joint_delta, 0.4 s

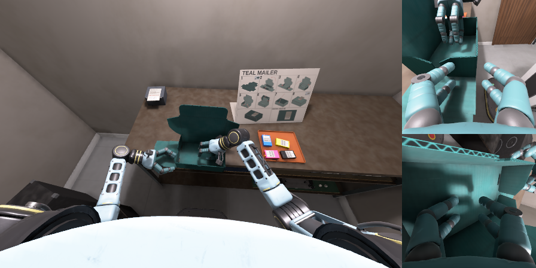R joints 11 10 -29 94 45 -79 -60, 417 7 831, 2 60 -80, 2 80 60, 34, tips 19 -25 131, 19 25 131, -19 26 132, -19 -26 131. L joints -9 10 13 91 78 -96 -13, 357 161 837, 6 -92 -40, -100 -4 -6, 50, tips 19 34 131, 19 -33 131, -19 -33 131, -19 33 131. Torso joints 766. Base. Head 4 56. Camera 119 7 1454, 56 3 -83, 6 -100 0

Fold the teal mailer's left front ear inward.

R496499501479504515483522t500478502i500500500m500500500r500479502 L475458441551453520518465t500484497i500526494m500524494r500476494 B500500500
